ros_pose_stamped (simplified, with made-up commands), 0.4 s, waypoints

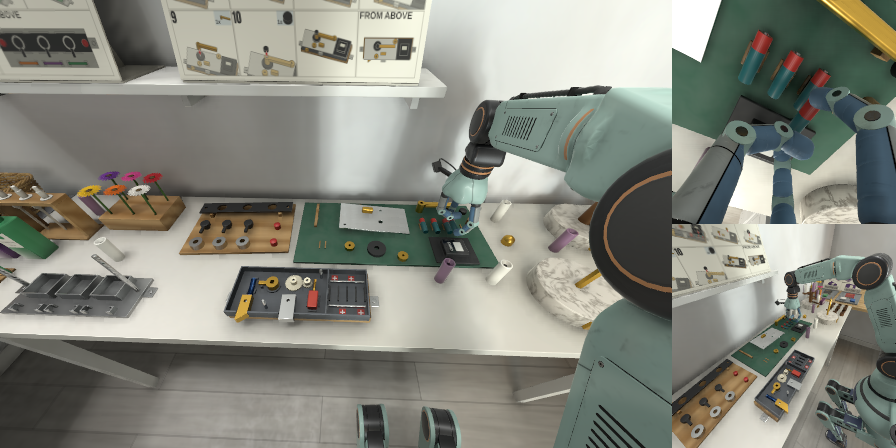R 533 -60 58, 1 0 -100, 2 -100 0, 41, tips 0 17 118, 31 16 149, -30 15 149. Base. Head 3 45. Camera 103 214 468, 70 3 -71, 5 -100 0
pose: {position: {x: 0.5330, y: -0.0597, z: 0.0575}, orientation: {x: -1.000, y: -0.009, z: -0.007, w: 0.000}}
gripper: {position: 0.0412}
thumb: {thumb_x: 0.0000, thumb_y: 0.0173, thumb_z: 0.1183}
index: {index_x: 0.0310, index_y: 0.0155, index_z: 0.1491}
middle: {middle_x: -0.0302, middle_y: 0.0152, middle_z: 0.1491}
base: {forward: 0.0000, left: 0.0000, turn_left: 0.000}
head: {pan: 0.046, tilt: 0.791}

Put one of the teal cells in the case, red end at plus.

pose: {position: {x: 0.4498, y: 0.0625, z: 0.0788}, orientation: {x: -1.000, y: -0.009, z: -0.005, w: 0.002}}
gripper: {position: 0.0266}
index: {index_x: 0.0198, index_y: 0.0133, index_z: 0.1468}
middle: {middle_x: -0.0193, middle_y: 0.0133, middle_z: 0.1469}
base: {forward: 0.0000, left: 0.0001, turn_left: 0.000}
